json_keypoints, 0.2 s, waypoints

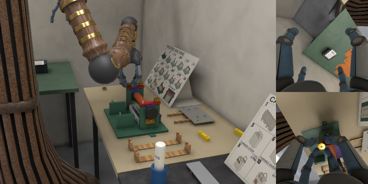R 424 -74 157, 1 -1 -100, 48 -87 1, 36, tips 0 -28 179, 27 -1 179, 0 28 178, -28 0 179. L 205 660 382, 0 0 -100, 0 -100 0, 195, tips 0 110 179, 110 0 179, 0 -110 179, -110 0 179. Base. Camera 51 -1338 605, 30 89 -35, 95 -31 2
{"right": {"points": [423.1, -73.3, 277.0, 410.3, -49.6, 156.7, 437.5, -98.6, 157.2], "thumb": [0.0, -28.1, 178.9], "index": [27.1, -0.5, 179.3], "middle": [-0.3, 27.5, 178.3], "ring": [-27.5, 0.0, 178.7]}, "left": {"points": [204.9, 660.5, 502.4, 204.5, 552.6, 382.6, 204.6, 768.0, 382.2], "thumb": [0.0, 109.7, 178.9], "index": [109.7, 0.0, 178.9], "middle": [0.0, -109.8, 178.8], "ring": [-109.8, 0.0, 178.8]}, "base": [0.0, 0.0, 0.000]}

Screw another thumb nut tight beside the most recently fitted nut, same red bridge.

{"right": {"points": [422.8, -74.2, 277.5, 400.3, -57.7, 157.5, 445.8, -90.2, 157.5], "thumb": [0.0, -28.2, 178.5], "index": [27.2, -0.5, 179.2], "middle": [-0.3, 27.4, 178.4], "ring": [-27.4, 0.1, 178.7]}, "left": {"points": [204.4, 661.0, 502.4, 204.1, 553.1, 382.5, 204.2, 768.5, 382.2]}, "base": [-0.1, 0.0, 0.000]}
